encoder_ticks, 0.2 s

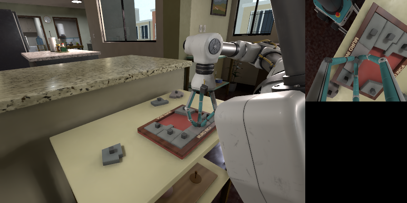R joints 122 60 -82 136 -75 98 -111, 400 -172 780, 0 0 -100, 99 13 0, 16, tips 0 -12 198, 14 7 199, -14 7 199. Torso joints 94. Base. Camera 82 280 1104, 75 -53 -39, -59 -80 -4
3441,2727,1113,3590,1194,3163,790,16,0,-12,198,14,7,199,-14,7,199,94,0,0,2048

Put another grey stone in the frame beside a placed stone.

3456,2737,1129,3582,1218,3181,778,18,0,-13,197,14,7,199,-14,8,198,94,0,0,2048
